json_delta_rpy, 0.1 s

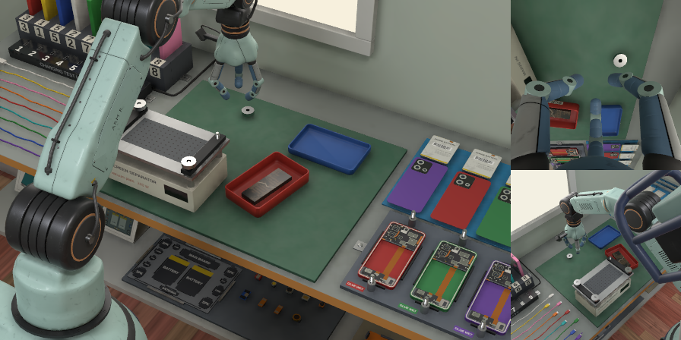R 583 50 117, 0 0 -100, 85 -52 0, 40, tips 0 -28 146, 25 14 147, -24 14 147. Base. Camera -679 -787 1222, 63 40 -66, 52 -85 -2

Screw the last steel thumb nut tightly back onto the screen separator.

{"arm": {"position": {"x": 13.4, "y": 2.9, "z": -15.6}, "rotation": {"roll": 0.0, "pitch": 0.0, "yaw": 0.5}}}
